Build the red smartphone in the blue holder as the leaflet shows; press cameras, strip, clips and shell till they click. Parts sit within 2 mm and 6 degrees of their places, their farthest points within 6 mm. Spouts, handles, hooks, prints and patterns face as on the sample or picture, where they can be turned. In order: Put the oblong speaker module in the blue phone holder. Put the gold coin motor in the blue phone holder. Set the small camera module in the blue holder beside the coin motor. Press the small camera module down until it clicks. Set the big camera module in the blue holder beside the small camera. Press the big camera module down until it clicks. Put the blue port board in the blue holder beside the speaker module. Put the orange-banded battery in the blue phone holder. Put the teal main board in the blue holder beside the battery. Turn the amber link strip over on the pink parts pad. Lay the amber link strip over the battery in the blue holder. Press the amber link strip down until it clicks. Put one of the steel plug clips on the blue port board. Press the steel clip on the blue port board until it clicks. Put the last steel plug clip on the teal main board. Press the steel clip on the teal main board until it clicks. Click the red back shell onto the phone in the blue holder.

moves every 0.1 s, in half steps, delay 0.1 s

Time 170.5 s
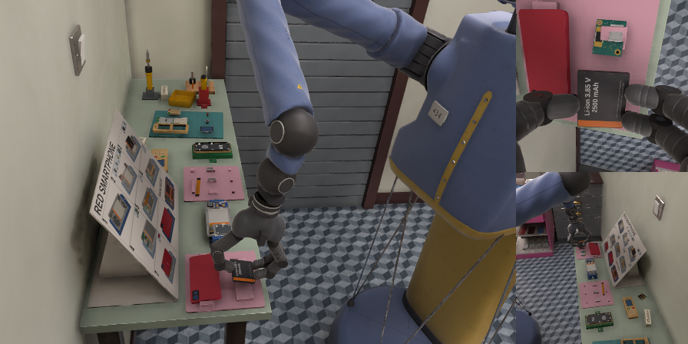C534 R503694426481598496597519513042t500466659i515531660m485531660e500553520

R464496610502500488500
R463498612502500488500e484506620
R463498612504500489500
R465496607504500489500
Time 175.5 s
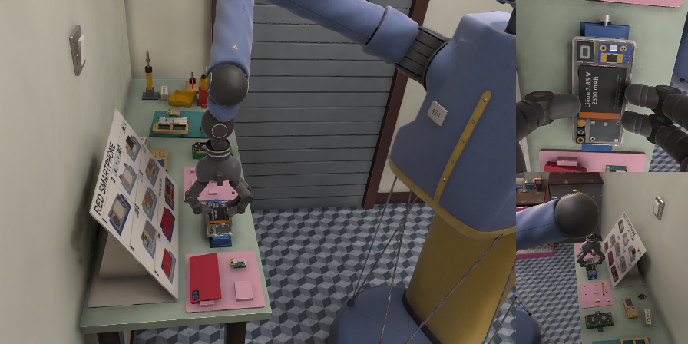C534 R486696476503600502599497515041t500468659i515531661m485531660e493560571

R538488425485496501500t500503498i500497498m500498499e494510481
R546496410481494499500t500499500i500496500m500496500e492516476
R550500405478492501500t500503500i500495500m500496500e489524477
R548506409477492500500t500504501i500496501m500496501e487532483
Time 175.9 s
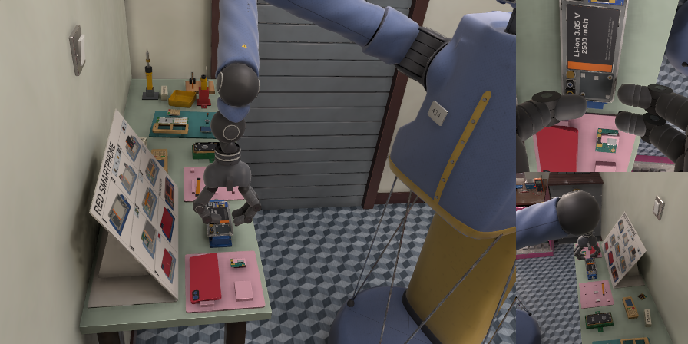C534 R493693461503600492598499518027t500474658i515523659m485523659e492561566

R538518426476494502500t500505500m500497500
R527532448476494502500t500504500
R516534474478494501500t500503498i500496498m500497498
R507528492485496501500t500508495i500492496m500492496
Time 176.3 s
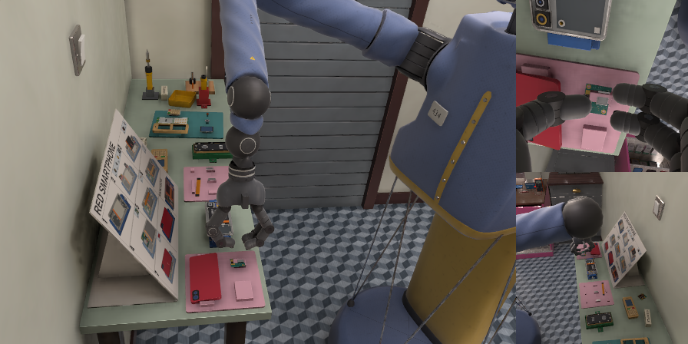C534 R501696446502598479597503522019t500478659i515519660m485520660e490568563

R502514501491498501500t500501500i500498500m500499500
Rt500503500i500498500m500497500
R503498499t500497503i500504502m500504503
hold
